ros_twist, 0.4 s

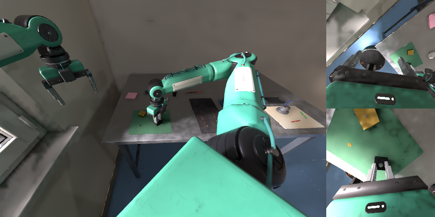R 436 -334 33, 0 0 -100, 17 -99 0, 24. L 603 -71 252, 0 0 -100, 0 -100 0, 110. Camera 113 -60 507, 53 -52 -68, -70 -71 0

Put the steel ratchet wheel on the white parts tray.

right_twist: {linear: {x: 0.001, y: 0.001, z: 0.004}, angular: {x: -0.01, y: 0.00, z: 0.00}}
right_gripper: {position: 0.021}
left_twist: {linear: {x: 0.001, y: 0.000, z: 0.000}, angular: {x: 0.00, y: 0.00, z: 0.00}}
left_gripper: {position: 0.110}
